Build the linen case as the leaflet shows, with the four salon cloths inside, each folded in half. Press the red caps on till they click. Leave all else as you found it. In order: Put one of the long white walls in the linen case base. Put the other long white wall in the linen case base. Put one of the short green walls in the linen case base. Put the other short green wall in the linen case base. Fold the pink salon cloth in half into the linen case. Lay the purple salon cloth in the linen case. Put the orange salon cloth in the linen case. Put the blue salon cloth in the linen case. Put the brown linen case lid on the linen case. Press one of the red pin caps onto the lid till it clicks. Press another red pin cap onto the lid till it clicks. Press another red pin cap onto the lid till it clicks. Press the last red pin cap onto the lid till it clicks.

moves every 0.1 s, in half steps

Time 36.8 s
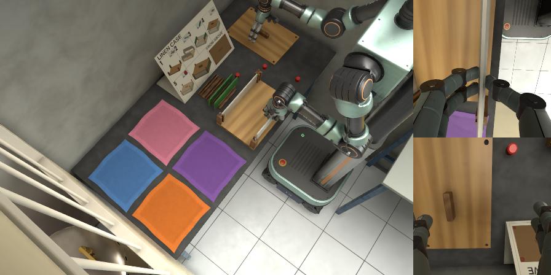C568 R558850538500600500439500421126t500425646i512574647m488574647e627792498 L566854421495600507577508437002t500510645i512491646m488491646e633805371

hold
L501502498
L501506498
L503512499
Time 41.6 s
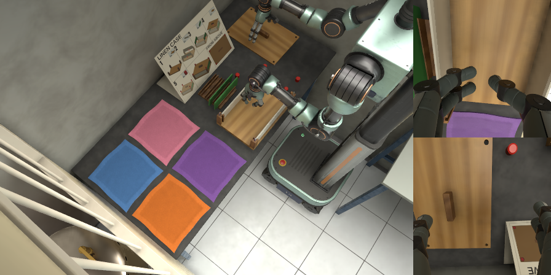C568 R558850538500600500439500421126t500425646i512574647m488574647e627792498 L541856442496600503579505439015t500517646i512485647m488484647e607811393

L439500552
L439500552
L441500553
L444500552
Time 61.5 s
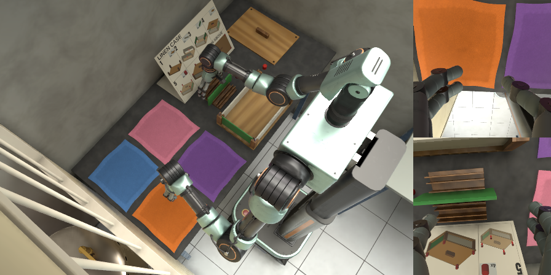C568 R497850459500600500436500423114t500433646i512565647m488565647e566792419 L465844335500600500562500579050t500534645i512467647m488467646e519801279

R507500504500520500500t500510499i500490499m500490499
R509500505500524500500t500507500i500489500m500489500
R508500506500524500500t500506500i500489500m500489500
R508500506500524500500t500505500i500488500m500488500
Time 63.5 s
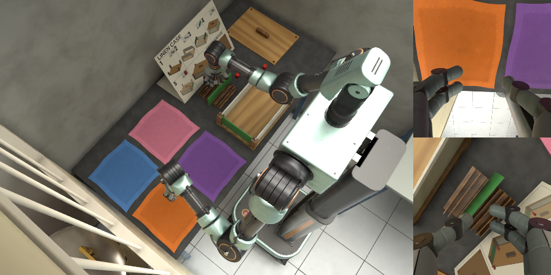C568 R502852464500600500400500493021t500479644i512517645m488517645e570794422 L465844335500600500562500579050t500534645i512467647m488467646e519802279

R508500506502522501500t500499501i500504501m500504501
R508500506502524501500
R507500504500524500500i500504501m500504501
R506500505499524502500
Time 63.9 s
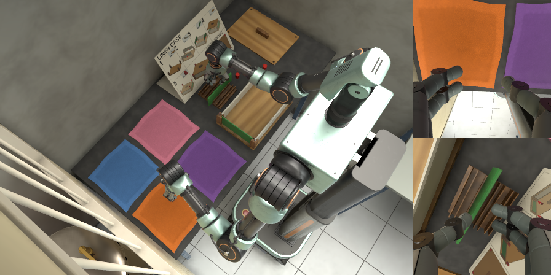C568 R503852466500600500401500512025t500479645i512521646m488521646e570794423 L465844335500600500562500579050t500534645i512467647m488467646e519802279

R506500505499522502500
R508502506500522500500
R508500506500522500500
R508500506500524500500
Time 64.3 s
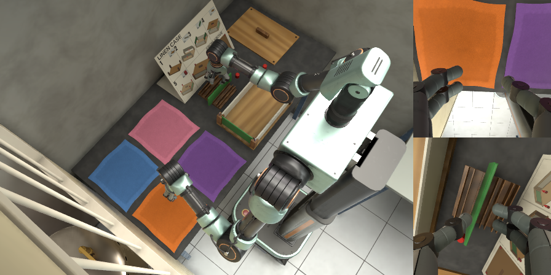C568 R504853467500600500404500528025t500478645i512521647m488521647e571794423 L464844335500600500562500579050t500534645i512467647m488467646e519802279

R509500505500524500500
R509500505500522500500
R508502506500522500500
R508508506502524501500
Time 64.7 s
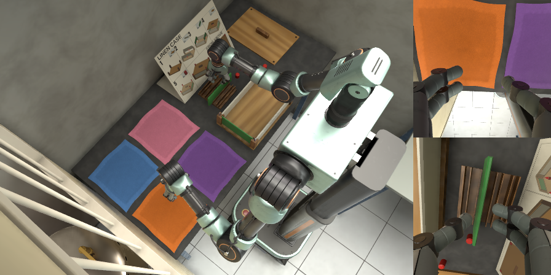C568 R505854468500600500410500544025t500478645i512521647m488521647e572795424 L465844335500600500562500579050t500534645i512467647m488467646e519801279

R508514506502524501500
R510524507501522503500
R509530509501522503500
R510528507501518503500
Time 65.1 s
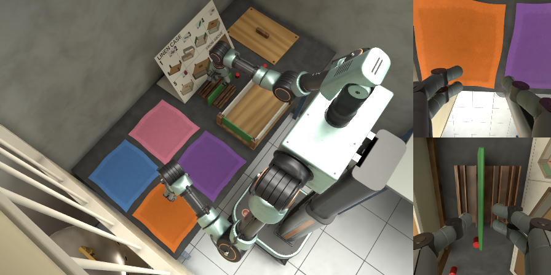C568 R506858470499600501417499556025t500478645i512521647m488521647e573795425 L465844335500600500562500579050t500534645i512467647m488467646e519802279

R509518505501514503500
R506508501
R503502499500502500500
hold
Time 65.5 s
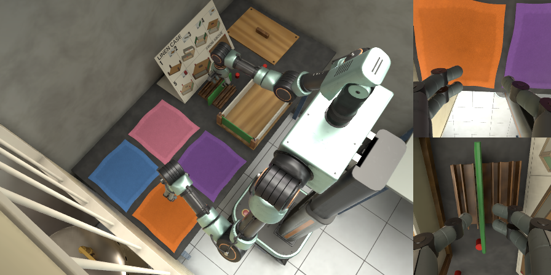C568 R507861470499600501421498561025t500478645i512521647m488521647e574796425 L465844335500600500562500579050t500534645i512467647m488467646e519801279

hold
hold
hold
R504496500
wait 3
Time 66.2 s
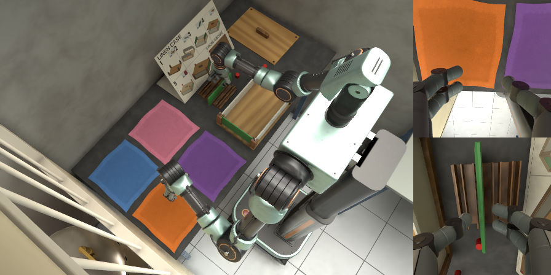C568 R507861470498600501421498561025t500478645i512521647m488521647e574796425 L465844335500600500562500579050t500534645i512467647m488467646e519802279

R503502499i500499499m500499499
R503508499t500506498i500494498m500494498
R503514499t500502501i500496500m500496500
R503520499t500505499i500496499m500496499
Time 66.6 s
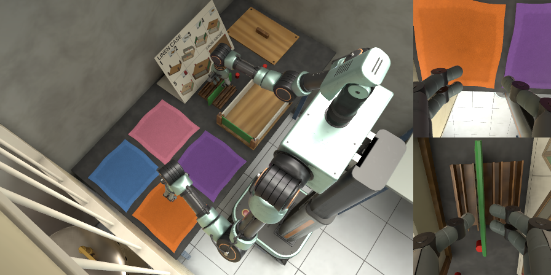C568 R507863470499600501421498561018t500481645i512517646m488517646e574796425 L465844335500600500562500579050t500534645i512467647m488467646e519802279

R503522499t500513495i500489497m500489497
R503522499t500502500i500499500m500499500
R502522501t500507498i500495499m500495499
R501522498t500493503i500505502m500505502
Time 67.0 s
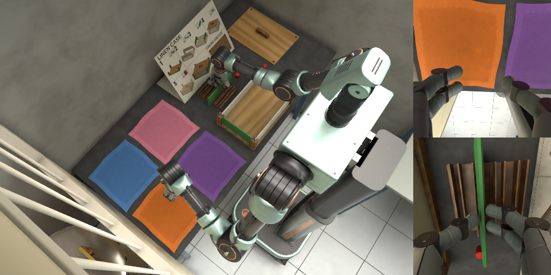C568 R507868470499600501421498561007t500488643i512512645m488512645e574795426 L465844335500600500562500579050t500534645i512467647m488467646e519802279

R501516498
R501512498
R502504501t500497501
hold
